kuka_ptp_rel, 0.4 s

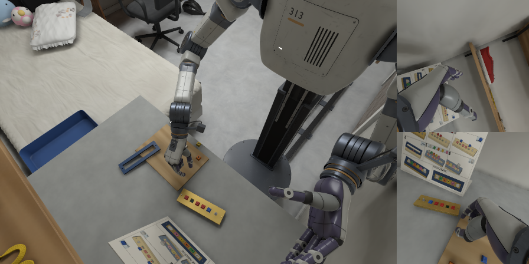R joints 4 37 -34 106 30 -44 40, 464 -134 861, -4 41 -91, 99 10 1, 14, tips 15 26 124, 15 68 126, 7 42 73, -10 41 65, -21 39 59. L joints 3 19 -9 142 -7 -57 131, 526 191 1257, 79 -59 14, -61 -75 26, 96, tips 15 12 123, 21 -106 124, 4 -106 125, -13 -107 122, -28 -104 102. Torso joints 838. Base. Camera 652 135 1642, -37 -38 -85, -68 73 -3

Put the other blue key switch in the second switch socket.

R: PTP_REL {A1 -8.74, A2 10.60, A3 5.86, A4 1.13, A5 5.55, A6 8.48, A7 0.35}
R: SET_middle({middle_x 0.0, middle_y 0.9, middle_z 1.5})
R: SET_ring({ring_x 0.0, ring_y -0.6, ring_z 1.3})
L: PTP_REL {A1 0.03, A2 0.01, A3 0.01, A4 -0.07, A5 0.03, A6 0.02, A7 0.00}
